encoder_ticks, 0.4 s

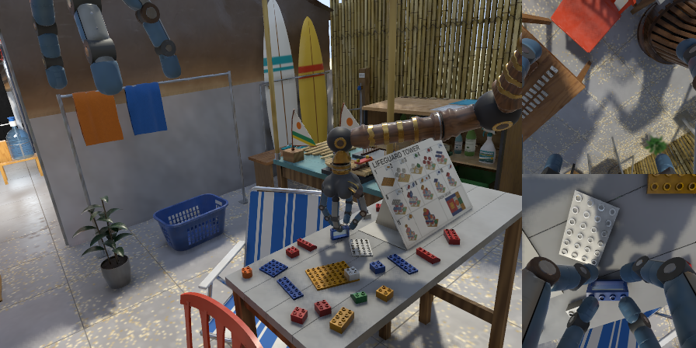R joints 59 47 -99 91 47 -84 19, 620 -265 74, -1 0 -100, 94 33 -1, 43, tips 0 -31 179, 32 0 178, 0 31 178, -32 0 179. L joints -27 107 70 135 -116 -92 -21, 368 478 634, 0 0 -100, 0 -100 0, 195, tips 0 110 179, 110 0 179, 0 -110 179, -110 0 179. Torso joints 585. Base. Camera -65 572 642, 75 -57 -33, -63 -77 -10
2719,2579,916,3085,2578,1091,2262,43,0,-31,179,32,0,178,0,31,178,-32,0,179,1740,3261,2839,3583,731,998,1805,195,0,110,179,110,0,179,0,-110,179,-110,0,179,585,0,0,2048

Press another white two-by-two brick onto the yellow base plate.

2711,2576,1001,2976,2579,1111,2342,43,0,-31,179,31,0,178,0,31,178,-32,0,179,1740,3262,2839,3583,730,999,1804,195,0,110,179,110,0,179,0,-110,179,-110,0,179,585,0,0,2048
